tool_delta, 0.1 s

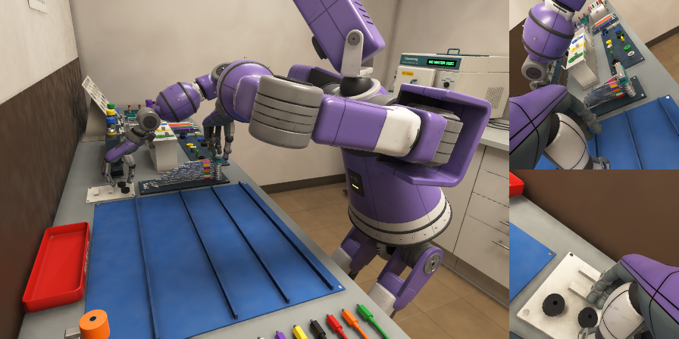R -426 437 966, 0 100 0, -92 0 -38, 34, tips 15 22 125, 23 71 126, 6 71 126, -10 40 66. L -84 286 837, 0 100 0, 61 0 -79, 31, tips 15 -24 125, 24 -70 126, 7 -70 126, -10 -41 66. Base. Camera 462, 1 37 93, 100 -3 0

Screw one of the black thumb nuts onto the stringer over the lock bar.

R500500507500500500501t500500500i500501500m499499500r500500500 L500500500500500500501t500500500i500500500m500500500r500500500 B500500500
